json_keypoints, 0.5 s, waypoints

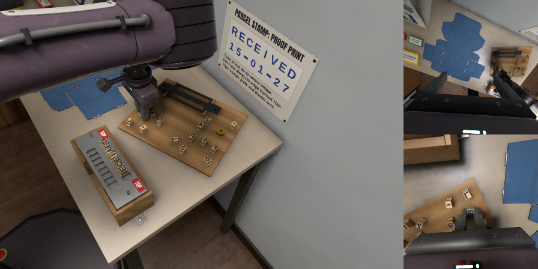R 474 -68 30, 0 0 -100, 20 98 0, 15. L 571 154 396, 0 0 -100, 9 -100 0, 110. Base. Camera 145 -501 635, 51 34 -79, 64 -76 8
{"right": {"points": [474.0, -67.6, 150.5, 470.8, -85.1, 30.5, 477.9, -50.4, 30.5]}, "left": {"points": [571.6, 153.3, 515.6, 576.9, 88.8, 395.4, 565.3, 218.3, 395.8]}, "base": [0.0, 0.0, 0.000]}

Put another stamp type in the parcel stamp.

{"right": {"points": [474.0, -66.9, 178.4, 472.3, -76.9, 58.4, 476.4, -57.3, 58.4]}, "left": {"points": [571.6, 153.6, 515.6, 576.9, 89.2, 395.4, 565.4, 218.7, 395.8]}, "base": [0.1, 0.0, 0.000]}
